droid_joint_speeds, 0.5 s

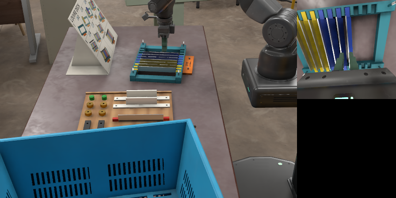R joints 30 54 83 0 43 -23, 485 -325 75, 0 0 -100, -13 -99 0, 14. Torso joints 481. Base. Camera 516 1531 951, 2 -85 -53, -100 -1 -2

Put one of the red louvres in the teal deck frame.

[-0.40, -0.18, 0.26, 0.00, -0.09, 0.34, 0.87, 0.000, 0.000, 0.000, 0.000]
